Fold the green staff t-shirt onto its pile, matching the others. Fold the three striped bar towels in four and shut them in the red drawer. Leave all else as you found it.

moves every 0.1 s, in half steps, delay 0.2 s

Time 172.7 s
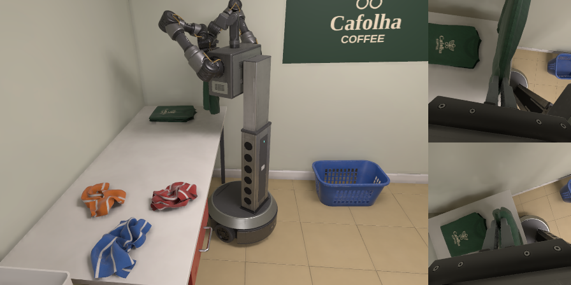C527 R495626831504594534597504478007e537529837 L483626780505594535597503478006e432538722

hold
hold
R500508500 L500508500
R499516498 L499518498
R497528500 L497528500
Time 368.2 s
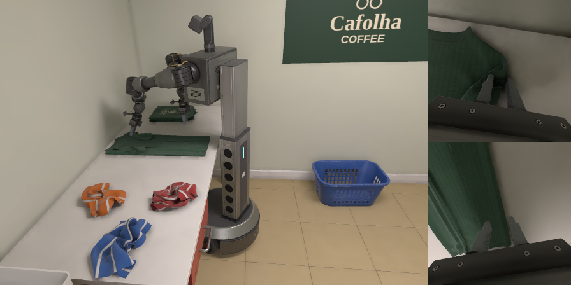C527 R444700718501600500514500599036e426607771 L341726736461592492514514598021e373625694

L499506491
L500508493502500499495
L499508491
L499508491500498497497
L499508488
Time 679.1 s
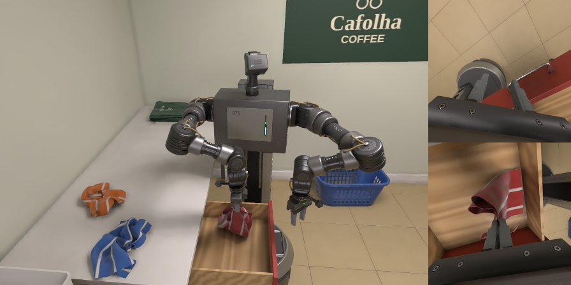C527 R518725513502599514514486598004e462628510 L584731502501600500419500442046e635636482

R495530462504500499500
R496534463504500499500
R496534463
R494536465504502499500
R494538467
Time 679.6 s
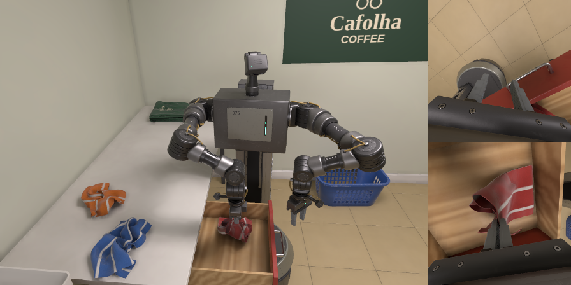C527 R517733504503598519513481597004e465634510 L584731502501600500419500442046e635636482

R496538466503500500500
R495540469503500500500
R496542471503500498500
R497544475503500498500
R497542475
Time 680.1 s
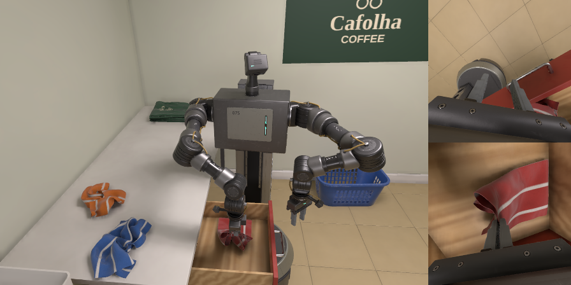C527 R515743496503597522514478597004e470642510 L584731502501600500419500442046e635636482

R497544478503500500500
R498544480
R498542484503500500500
R498538487
R497530490502500499500
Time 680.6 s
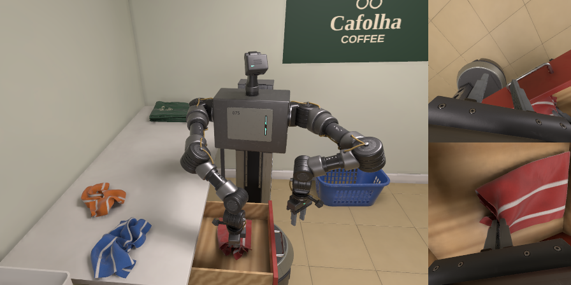C527 R515754490504597525513475596004e478650510 L584731502501600500419500442046e635636482

R500522493
hold
R500504500
hold
hold
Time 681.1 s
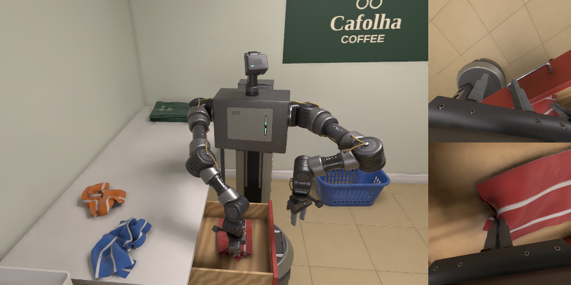C527 R515759488504597525513474596004e481654511 L584731502501600500419500442046e635636482

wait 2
R498506494501502502500e512516504
R496512488e521526505
R497514485e523524505
R498510487500500500522e521518505
R497506490
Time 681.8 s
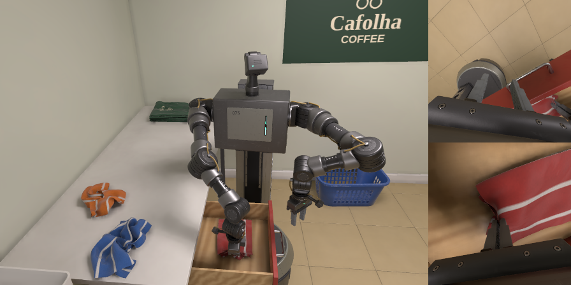C527 R514760487504596526514473595004e484658512 L584731502501600500419500442046e635636482

R498506494
R499504496
R499500496
R498498487498500501500
R497498475496500501500
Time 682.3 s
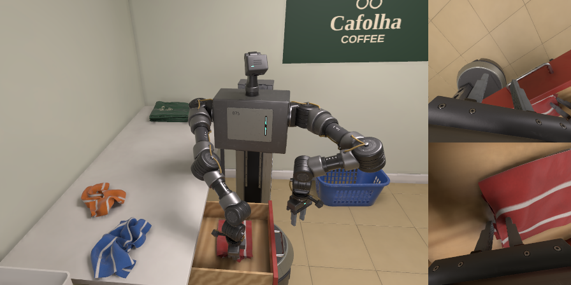C527 R514761485504596526514473595026e486660513 L584731502501600500419500442046e635636482

R496498466494500502500
R493496463490500503500
R495494462487500502500
R494492460485500503500
R494486465485500503500
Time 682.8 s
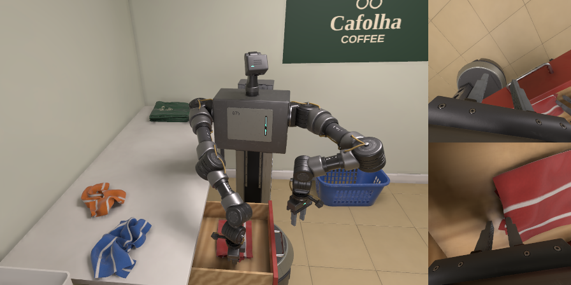C527 R512760476502598519514481597026e490660513 L584731502501600500419500442046e635636482

R496476471487500502500
R497468482488500501500
R498462494490500500504
R500454503491500501500
R501442504491500501505
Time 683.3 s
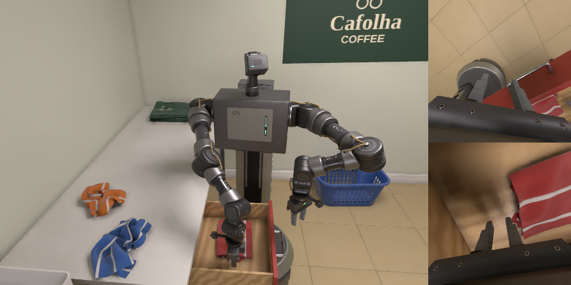C527 R512753471501600508515492599030e484654511 L584731502501600500419500442046e635636482

R503434508491500501500
R504430512
R506430518497500500500
R509432523e475446496
R513434528498498501500
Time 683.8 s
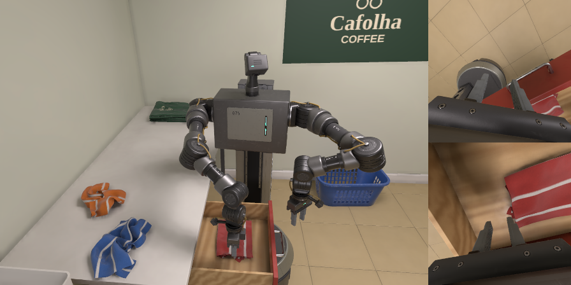C527 R513738474500600503515497599031e473641509 L584731502501600500419500442046e635636482

R513434532498500501503
R517434537
R518436539499500498500e485448503
R518444539e495450503
R518452536500500500500e501446504
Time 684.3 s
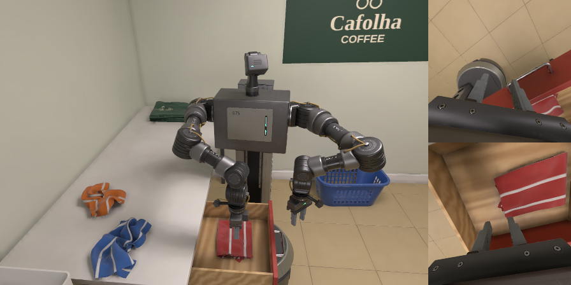C527 R516722482500600501515499599034e468629509 L584731502501600500419500442046e635636482

R516464530e505460504
R511474522e505468504
R506488513500500500500e504482502
R501496504
hold
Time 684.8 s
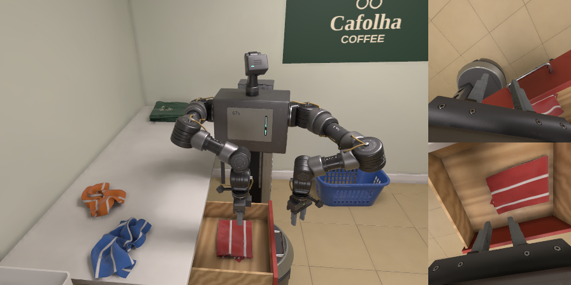C527 R519713488500600500515500599034e469619510 L584731502501600500419500442046e635636482

hold
hold
R499512496500500500497
R499526488
R498544480
R497554475497500500488
